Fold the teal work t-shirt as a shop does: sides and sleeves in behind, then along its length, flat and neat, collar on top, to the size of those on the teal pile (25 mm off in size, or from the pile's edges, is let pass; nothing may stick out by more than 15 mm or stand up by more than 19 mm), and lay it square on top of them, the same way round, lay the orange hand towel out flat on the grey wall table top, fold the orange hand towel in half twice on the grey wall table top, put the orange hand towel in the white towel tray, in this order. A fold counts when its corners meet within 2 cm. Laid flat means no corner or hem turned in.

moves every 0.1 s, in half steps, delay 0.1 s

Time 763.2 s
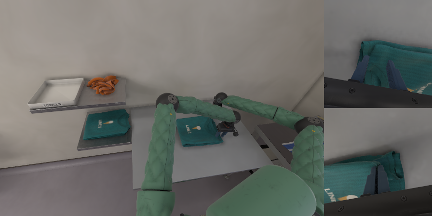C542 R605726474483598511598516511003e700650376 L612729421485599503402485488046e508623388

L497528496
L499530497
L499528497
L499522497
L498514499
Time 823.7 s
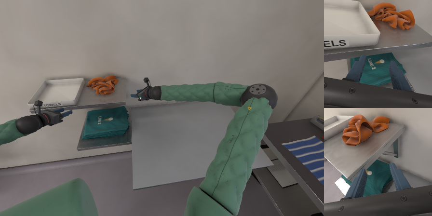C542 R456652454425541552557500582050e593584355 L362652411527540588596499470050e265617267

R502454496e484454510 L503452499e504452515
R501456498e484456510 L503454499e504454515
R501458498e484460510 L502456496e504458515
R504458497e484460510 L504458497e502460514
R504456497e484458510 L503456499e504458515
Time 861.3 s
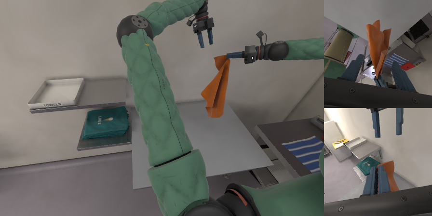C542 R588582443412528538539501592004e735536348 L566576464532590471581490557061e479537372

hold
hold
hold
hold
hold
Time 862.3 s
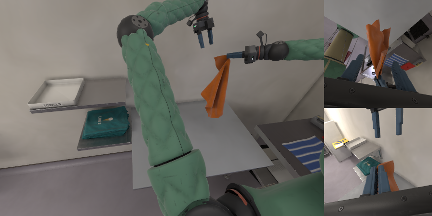C542 R588582443412528537539501592004e735536348 L566577464532590471581490557061e479538372

hold
hold
hold
hold
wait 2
L503500495
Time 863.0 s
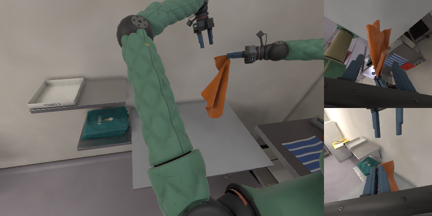C542 R588582443412528537539501592004e735536348 L566577464532590471581490557061e479538372

L509502491499500502497
L516504490
L521506488
L527512484499502502500
L531514481e535514519
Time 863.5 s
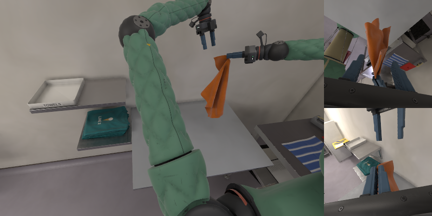C542 R588582443412528537539501592004e735536348 L571579462530590470582492557058e481538373

L532518480499502502500
L529520481499502502495e526528524
L523524480
L518530480499500502496
L512532479
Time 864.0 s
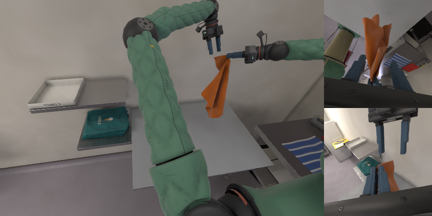C542 R588582443412528537539501592004e735536348 L579586458528591469583494556049e483540375

L512534479498500499497
L508530484e510524516
L504526486e515520516
L501518489e514518513
L500514491
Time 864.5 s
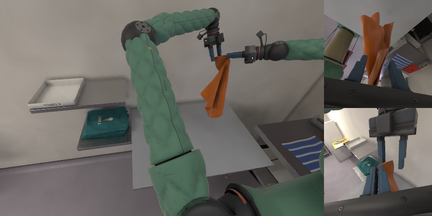C542 R588582443412528537539501592004e735536348 L581594455528590468583494556046e481542375

L498504495
hold
hold
hold
hold
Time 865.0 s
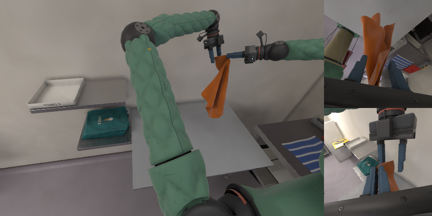C542 R588582443412528537539501592004e735536348 L581595454528590468583494556046e481543376

hold
L498498495502500501460
L498498495502500501460
L497496496500500500460
L497496496500500500468
hold
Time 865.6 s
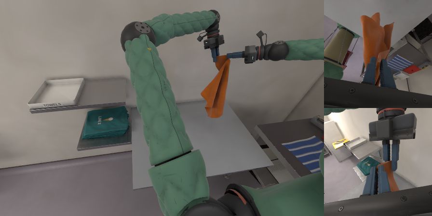C542 R588582443412528537539501592004e735536348 L582595454528591468583494556004e481543375

hold
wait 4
L495496497
hold
hold
hold
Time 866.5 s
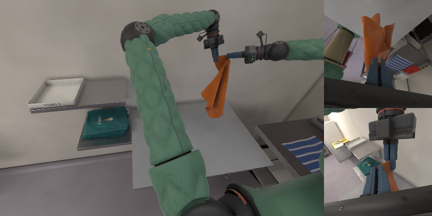C542 R588582443412528537539501592004e735536348 L581595454528591468583494556003e480543375

hold
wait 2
R498496495500500500526
hold
R497496496
hold
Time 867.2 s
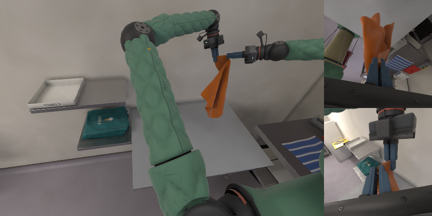C542 R588582443412528538539501592027e735536347 L581595454528591468583494556003e480543375

hold
hold
hold
hold
hold
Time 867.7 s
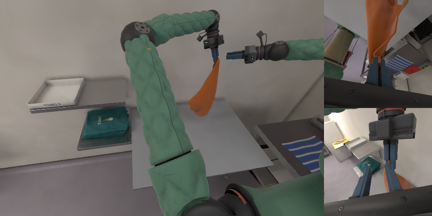C542 R588582443412528537539501592030e735536347 L581595454528591468583494556003e480543375

R501496494502502501500
R506496492502504501500
R512494488501506503500
R518492486501508503500
R525494481501510503500
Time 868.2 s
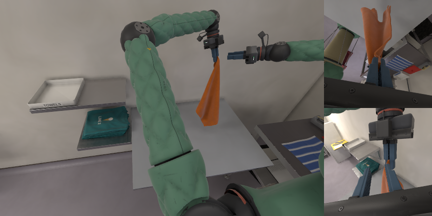C542 R590581442412526540542501591030e738537345 L581595454528591468583494556003e480542375

R530494479501512503508
R533498476501516503500 L495496497504500502500
R534500479502520501510e526520483 L493492501509498504500
R533508478502524501500e529538490 L486480507514496509500
R532522475500526500504e536562499 L479466512518494513500
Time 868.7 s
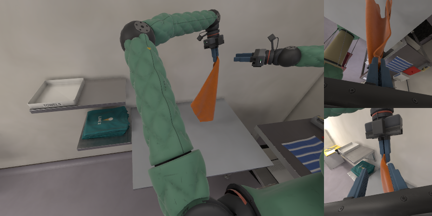C542 R599581437419524553555500584043e747542337 L581594455526592472582494557003e480540374

R533538476500528500500e540588508 L474456518520494514500
R534544480500528500504e539604516 L473448520522494515500
R533550487500526500500e533608520 L472452522521494517500
R529548494500518500500e525598516 L475456521521496517500
R526552501500510500500e520592514 L475460519520498518500
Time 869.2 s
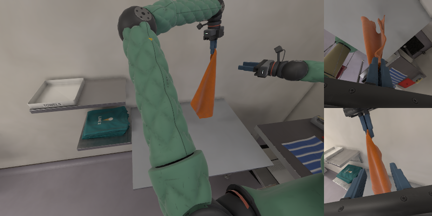C542 R608593433434524571573501568051e757566337 L575583461514599490580494560003e483529368

R522556504500502500504e515586510 L475464519522498519500
R517556506500498500500e514580507 L479468517520498518500
R517558506500496500500e509570504 L481472513518498517500
R518560509500496500500e508564502 L482472514518500517500
R515560510500496500504e508562502 L485472513519500516500
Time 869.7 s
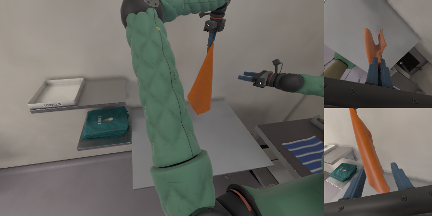C542 R615608435434525571574501568055e762586336 L570576466498600508580497560003e488520363

R513562510500496500500e505562504 L483474512517500515500
R511562510500496500500e505564503 L483476512516498517500
R508562511502494501500e502566505 L486476511516498517500
R508562511502492501500e498562504 L489476510517500515500e531496510
R506562510502492501500e498558504 L488476507516500512500e530494503
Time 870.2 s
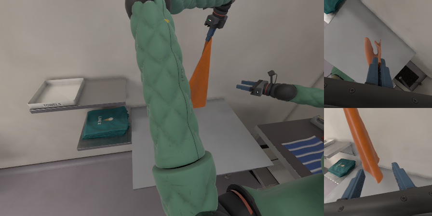C542 R618625439431524568571501571059e763602335 L566570470483596523580499560003e492513359

R506562512503490504500e496558505 L486478507513500510500e532494502
R502558510503488504500e492552507 L488476507511500510500
R503560512503486504500e492552507 L490478506512500508500
R500562513503486504500e490548511 L490482506514500509500
R500564513503488504500 L490484506513498510500
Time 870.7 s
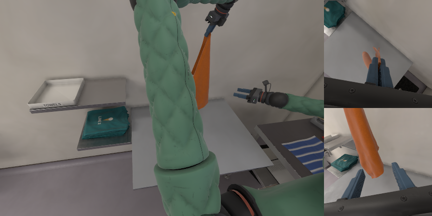C542 R620642442424521561563501578059e763616335 L564565473475591535580499560003e495509355

R498552513503490504500 L493484506511498510500
R499544511503490504500 L495484502510500507500
R497536507504492502500 L494488499508500506500
R496524505502494501500 L492492498505500503500
R496512500 L495494497504500502500
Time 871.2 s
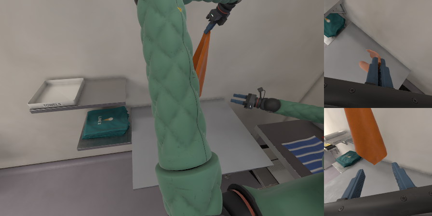C542 R620655446418518555556500583059e761619338 L563562475469585542580499560003e497506354

R496502498
hold
hold
hold
hold
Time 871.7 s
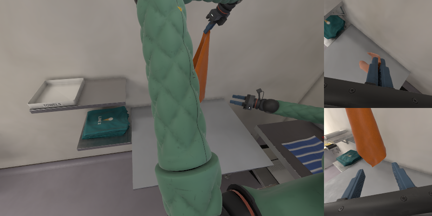C542 R620657446418518554555501584059e761619338 L563562475468585543580499560003e497506353

hold
R493498497
hold
hold
hold
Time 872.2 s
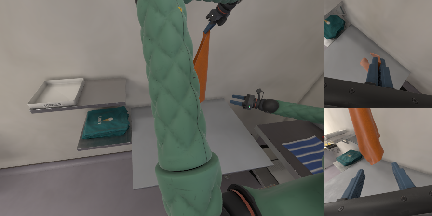C542 R620657447418518554555501584059e760619338 L563562475469585543580499560003e497506353

hold
hold
hold
hold
hold
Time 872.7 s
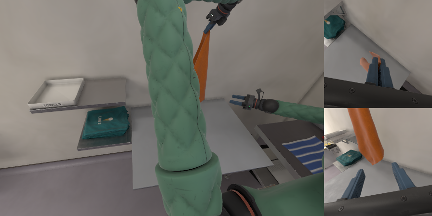C542 R620657447418518554555501584059e760619338 L563562475468585543580499560003e497506353

hold
hold
hold
hold
hold
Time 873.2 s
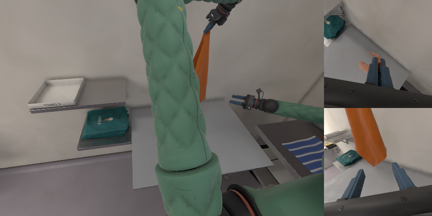C542 R620657447418518554555501584059e760619338 L563562475469585543580499560003e497506353

hold
hold
hold
hold
hold
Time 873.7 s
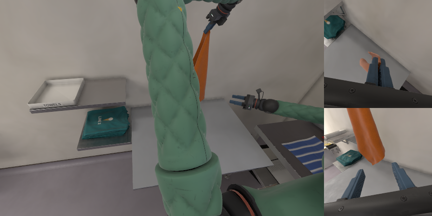C542 R620657447418518554555501584059e760619338 L563562475468585543580499560003e497506353

hold
hold
hold
hold
hold
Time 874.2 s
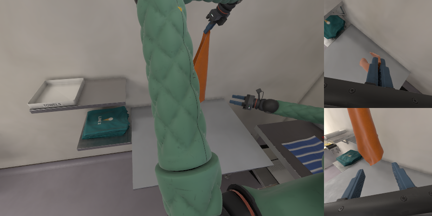C542 R620657447418518554555501584059e760619338 L563562475469585543580499560003e497506353

hold
hold
hold
hold
hold
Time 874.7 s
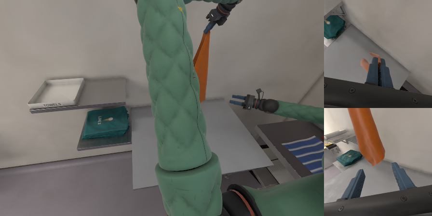C542 R620657447418518554555501584059e760619338 L563562475469585543580499560003e497506353

hold
hold
hold
hold
hold
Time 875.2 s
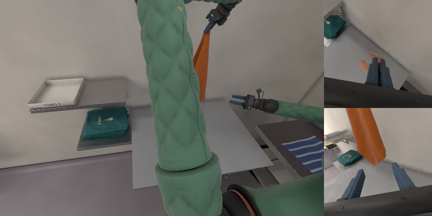C542 R620657447418518554555501584059e760619338 L563562475468585543580499560003e497506353

hold
hold
hold
hold
hold
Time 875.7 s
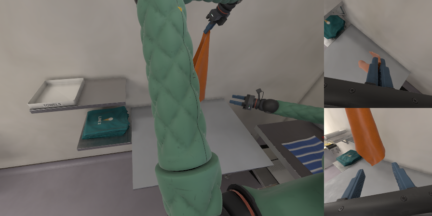C542 R620657447418518554555501584059e760619338 L563562475469585543580499560003e497506353

hold
hold
hold
hold
hold
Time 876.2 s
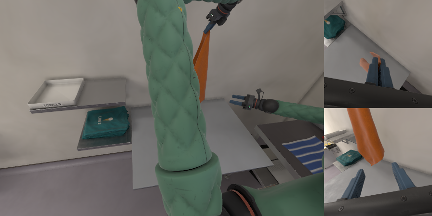C542 R620657447418518554555501584059e760619338 L563562475469585543580499560003e497506353

hold
hold
hold
hold
hold
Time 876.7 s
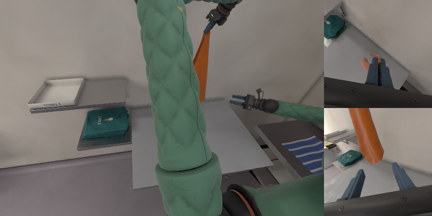C542 R620657447418518554555501584059e760619338 L563562475469585543580499560003e497506353

hold
hold
hold
hold
hold
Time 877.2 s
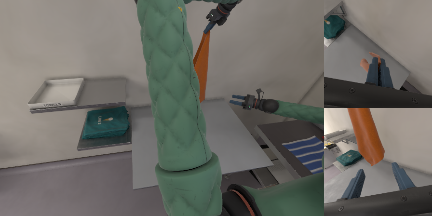C542 R620657447418518554555501584059e760619338 L563562475468585543580499560003e497506353

hold
hold
hold
hold
hold
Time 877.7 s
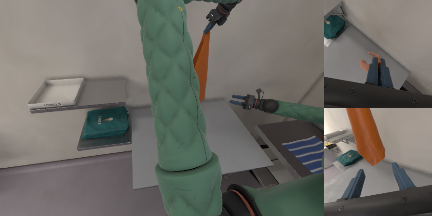C542 R620657447418518554555501584059e760619338 L563562475468585543580499560003e497506353

hold
hold
hold
hold
hold
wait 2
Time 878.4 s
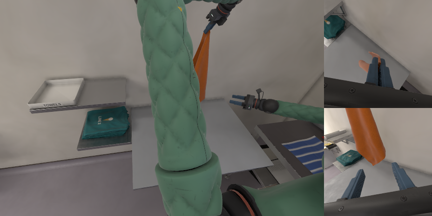C542 R620657447418518554555501584059e760619338 L563562475469585543580499560003e497506353

hold
hold
hold
hold
hold
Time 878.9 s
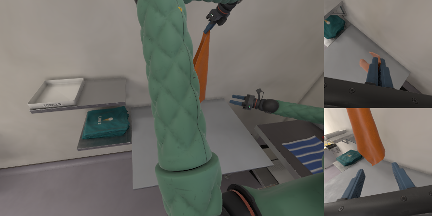C542 R620657447418518554555501584059e760619338 L563562475468585543580499560003e497506353

hold
hold
hold
hold
hold
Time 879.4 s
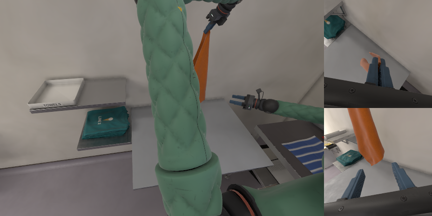C542 R620657447418518554555501584059e760619338 L563562475469585543580499560003e497506353

hold
hold
L495498496500496500500
L495498496500494500500
R498498495502500501500 L495500496500490500500
L495502496500488500500
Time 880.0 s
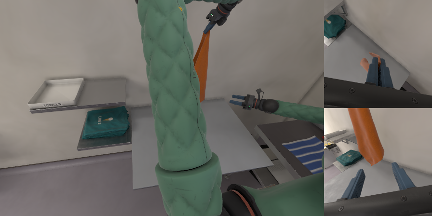C542 R620657447418518554555501584059e761620338 L563562475467585542578499562003e498506354

R496498494 L494504495500484500500
R496496494501498503500 L493504492498480499500e523524531
R494498493 L491504491499478497500e515534538
R496498494 L490506493501474498500e520534536
R494500493502498501500e494492513 L488508492500470500500e534528531
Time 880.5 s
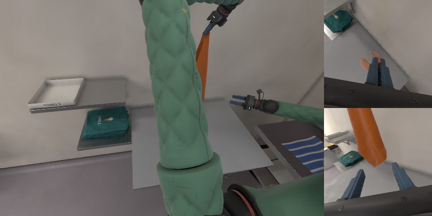C542 R620657446417516553554501584059e761621338 L562564474462585535566499575003e499509357

R495498491 L491508491500468500500e544522529
R495498491501498503500 L490510489498466499500e542522529
R496498489 L490512489498466499500e542524529
R495498491502498501500 L489510490501468498500e539524530
R494498490502498501500 L489510490501466498500e537526529
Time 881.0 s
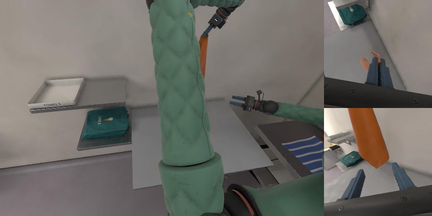C542 R619657444416514552553501585059e761620337 L560568473454586522542499591003e505511360

R494498490501498503500 L489510490498466499500e537530529
R494498490 L490510489498466499500e538530531
R494500490501500503500 L490512489500466500500e535532530
R494498488504498502500 L490510489500466500500e532532531
R494500488 L491512487498468499500e532534531
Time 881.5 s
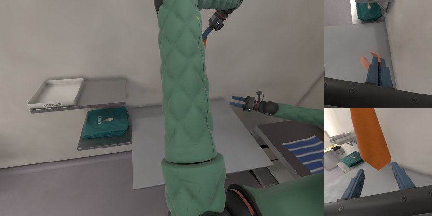C542 R619658443415512551552501586059e761622337 L558571471450586507512499599003e510513363

R494498490501498503500 L493510488499468497500e530532530
R493500488 L491512487501466498500e528536531
R494498488501498503500 L490510489501466498500e528536531
R494498488 L490514489499466497500e526536530
R494498490503498504500 L493514488501466498500
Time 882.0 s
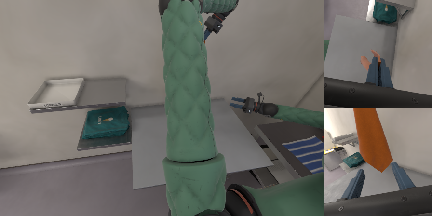C542 R618658441414510549550501587059e761623336 L556575469451587492482499598003e512516366

R494498488503498504500 L491514487500466500500
R493500488503498504500 L492514485500466500500
R493498488 L492514485501466498500
R493498488501498503500 L492514485501466498500e518530524
R493498486501498503500 L492514483501466498500
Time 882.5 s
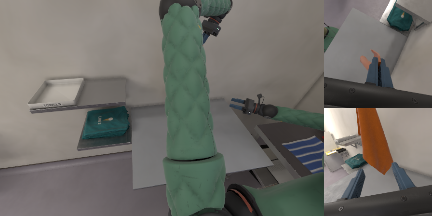C542 R617658439413507548548501587059e761625335 L555580466457588478453499588003e511519368

R493498486503498504500 L494514484501468498500
R491500487503498504500 L492516483501468498500e497542530
R491498487503498504500 L492514483499466497500e488550534
R491498487501498503500 L492514485499466497500e490546531
R493498488501498503500 L493514486501466498500
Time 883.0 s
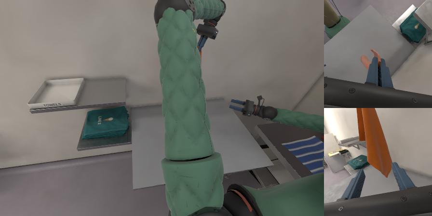C542 R616658436412504547547501588059e761628334 L554584463467588467429500570003e506524370

R493498488503496504500 L495514482500468500500e493538525
R493498486 L498512481500466500500e485546528
R493498488501498503500 L497512483501466498500
R493500488501498503500 L493514486501466498500
R490500489503498504500 L494512484501468498500e488536521
